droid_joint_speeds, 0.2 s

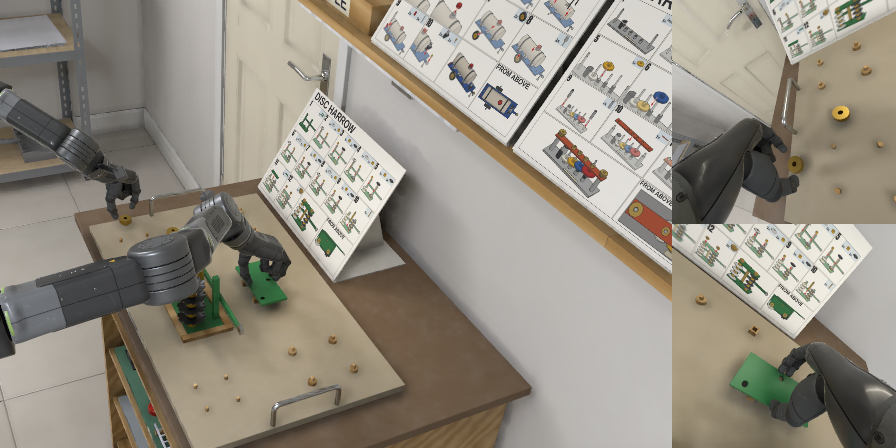R joints 107 7 -114 68 -109 56 -107, 657 0 56, 1 0 -100, 100 0 1, 42, tips 15 20 124, 23 76 125, 7 78 125, -10 41 57, -22 41 52. L joints 120 69 -123 125 52 -76 94, 460 339 61, 0 0 -100, -87 -50 0, 23, tips 15 -20 124, 15 -73 126, 6 -43 74, -10 -40 67, -21 -39 60. Torso joints 213. Base. Camera 64 -1255 1157, 43 70 -56, 88 -46 9

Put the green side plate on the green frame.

[0.21, 0.07, 0.10, 0.15, 0.14, 0.17, -0.07, 0.72, 0.003, 0.006, -0.003, 0.002, -0.006, -0.002, -0.004, -0.008, -0.003, -0.005, 0.001, -0.002, 0.000, 0.000, 0.000, 0.00, 0.00, 0.00, 0.01, 0.00, 0.00, 0.00, 0.76, 0.000, 0.000, 0.000, 0.000, 0.000, 0.000, 0.000, 0.000, 0.000, 0.000, 0.000, 0.000, 0.000, 0.000, 0.000, 0.000, 0.000, 0.000, 0.00]
